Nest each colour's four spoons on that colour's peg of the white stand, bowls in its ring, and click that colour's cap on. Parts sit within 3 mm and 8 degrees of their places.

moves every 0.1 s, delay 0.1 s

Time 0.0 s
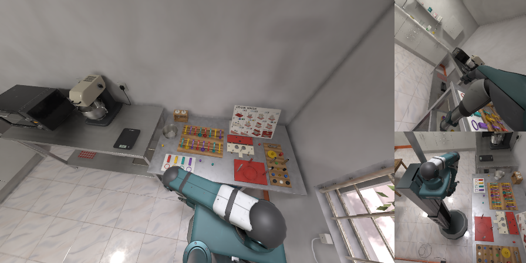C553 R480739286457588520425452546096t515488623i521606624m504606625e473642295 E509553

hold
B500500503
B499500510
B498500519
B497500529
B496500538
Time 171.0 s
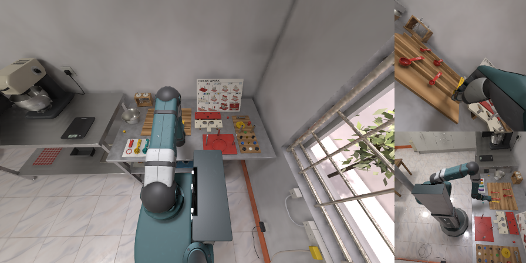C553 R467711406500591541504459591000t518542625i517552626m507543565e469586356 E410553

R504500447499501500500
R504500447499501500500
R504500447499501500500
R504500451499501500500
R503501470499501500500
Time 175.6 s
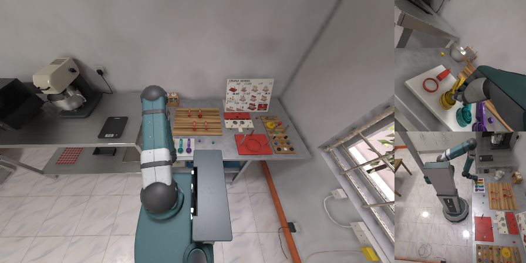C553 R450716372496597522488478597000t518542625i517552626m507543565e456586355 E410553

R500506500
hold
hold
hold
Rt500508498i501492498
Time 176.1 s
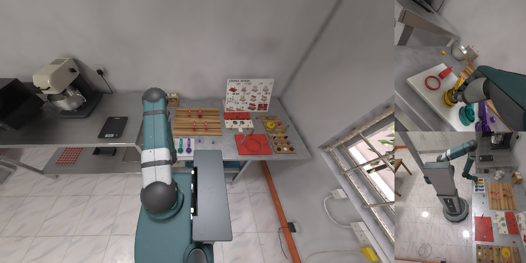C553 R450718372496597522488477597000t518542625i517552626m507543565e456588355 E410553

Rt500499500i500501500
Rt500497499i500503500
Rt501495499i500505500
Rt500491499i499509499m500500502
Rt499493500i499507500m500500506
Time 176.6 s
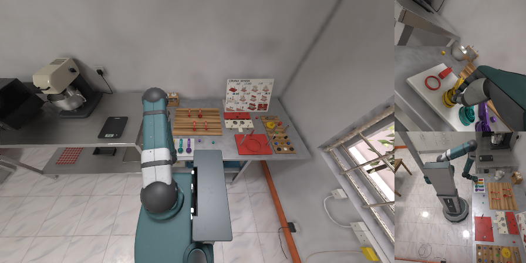C553 R450718372496597522488477597000t518537625i517557626m507543565e456588355 E410553

Rt498496500i499504500m500500503
Rt498499500i499500500m500500506
Rm500500505
Rt499500500
hold
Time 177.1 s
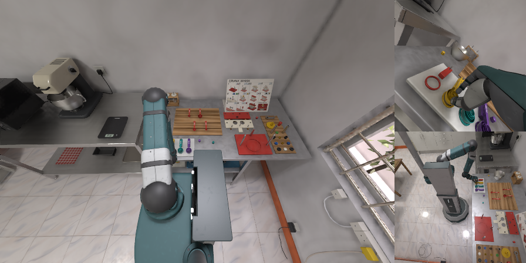C553 R450718372496597522488477597004t516533625i515561626m507543574e456588355 E410553

hold
R500494500
R501486502
R502480514500501499500
R504478529
R506486542501502499500
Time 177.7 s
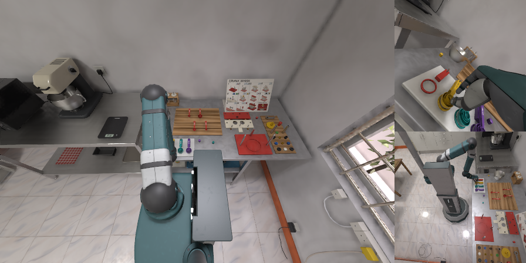C553 R450712377497597522488478597004t516533625i515561626m507543574e458578352 E410553

R508496549501503499500
R508502552501503499500
R508502553501503500500
R508502552
R509502552501502499500
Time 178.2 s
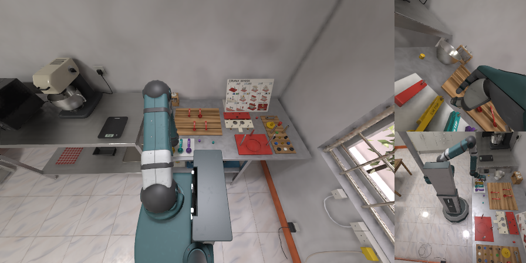C553 R455710404499597524493476597004t516533625i515561626m507543574e462579352 E410553

R509502552501502500500
R509502552501502500500
R509502552501502500500
R509503552501502500500
R508503553501502501500
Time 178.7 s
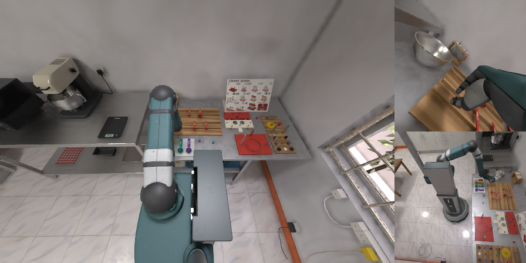C553 R459712433500597524496476597004t516533625i515561626m507543574e465588357 E410553

R508502552501502501500
R509502552501502501500
R508502548502502501500
R505502529
R502501509501500500500
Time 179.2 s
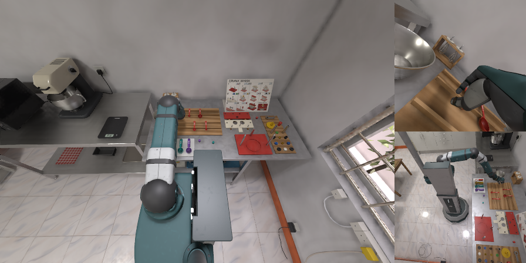C553 R464713459500597525501475597004t516533625i515561626m507543574e467603360 E410553

hold
hold
B499500500
B492500500
R500500500 B478500499
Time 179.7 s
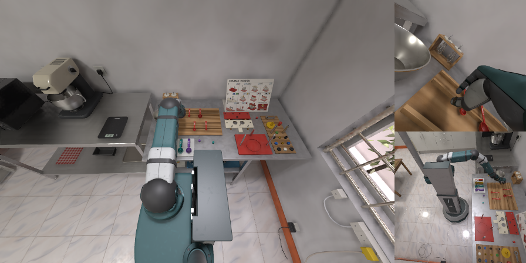C553 R464713460500597526500474597004t516533625i515561626m507543574e468604360 E410553

B463500499
B452500498
B445500498
B444500498
B448500498
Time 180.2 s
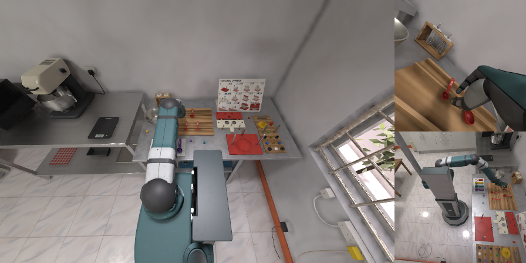C553 R464713460500597526500474597004t516533625i515561626m507543574e470604360 E410553

B456500498
B468500499
B483500500
hold
hold
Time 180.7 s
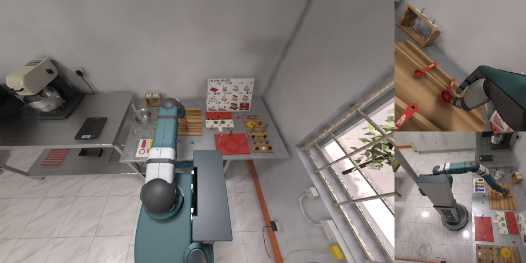C553 R463713460500597526500474597004t516533625i515561626m507543574e466604360 E410553

hold
hold
hold
hold
R496515499
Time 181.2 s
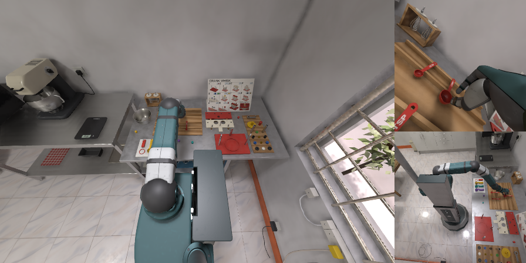C553 R464713460500597526500474597004t516533625i515561626m507543574e467604360 E410553

R494528499500500501500
R495525499
R498514499
R500508499
R500507500
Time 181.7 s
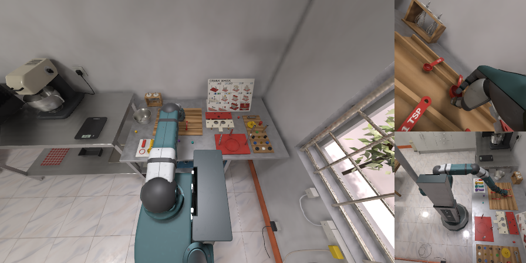C553 R462723460499597526500474597004t516533625i515561626m507543574e466613361 E410553

R500504501
hold
hold
Rt500506500i501495500
hold
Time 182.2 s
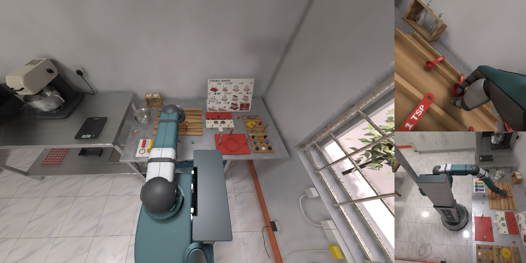C553 R462724460499597526500474597004t516533625i515561626m507543574e466614361 E410553

Rt500506500i501494500
Rt499506500i500494500
Rt499505500i500495500
Rt500505499i501496499
Rt501509497i502491497m500500498
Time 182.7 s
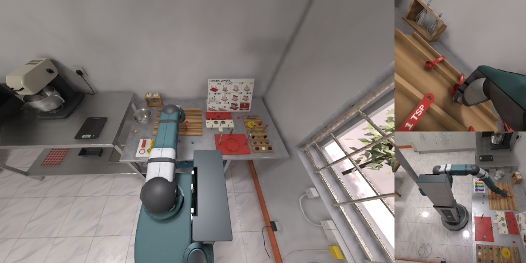C553 R462724460499597526500474597000t515540625i516554626m507543574e466614361 E410553

Rt501514495i502487495m500500497
Rt501514494i502486494
Rt501514494i502486494m500500497
Rt502514495m500500497
Rm500500497
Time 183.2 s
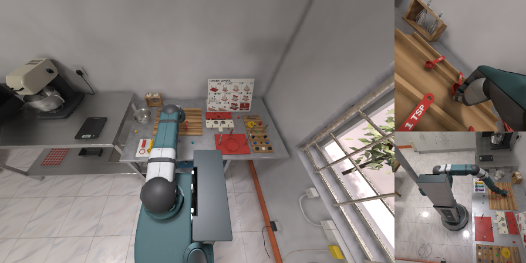C553 R462724460499597526501474597000t515542624i516553625m507543570e466614361 E410553

Rm500500497
Rt503514495m500500497
hold
Rt504514495
hold
hold
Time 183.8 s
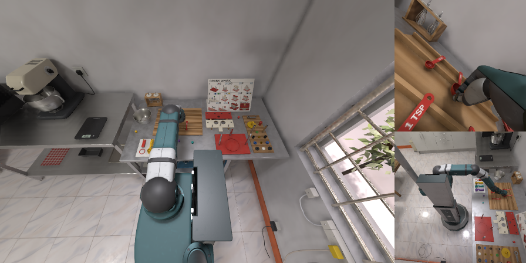C553 R462724460499597526500474597000t516542625i516553625m507543566e466614361 E410553

hold
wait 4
R500496500
R500491499
R500483496
R501477491
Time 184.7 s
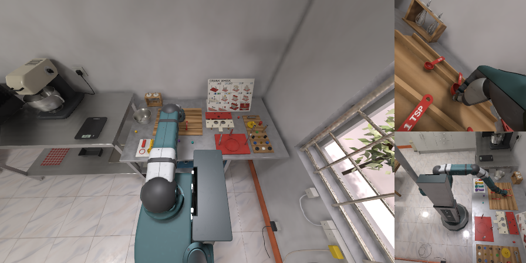C553 R462722460499597526500474597000t516542625i516553625m507543566e466610361 E410553

R502480476
R503487460500501500500
R504493451501501500500
R504497448
R504500448500501501500
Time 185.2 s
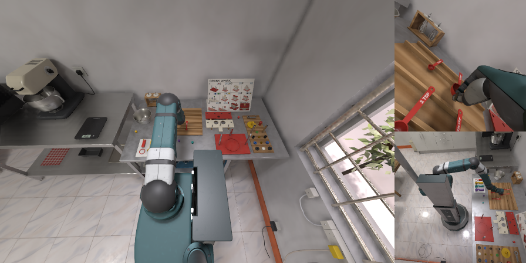C553 R464714441499596527501473596000t516542625i516553625m507543566e467592358 E410553

R504500448500501501500
R503500448500501500500
R503500448500501500500
R504500449
R504500448500501500500
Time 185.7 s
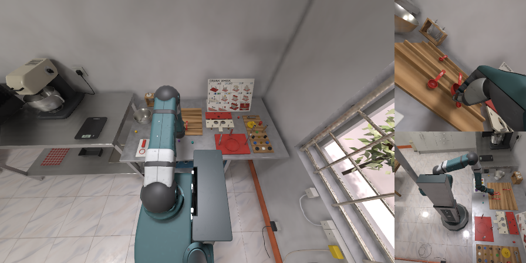C553 R465713413499596528503472596000t516542625i516553625m507543566e468584355 E410553

R504500448501501500500
R504500448501501500500
R504501448500501500500
R504501449500502500500
R504500449
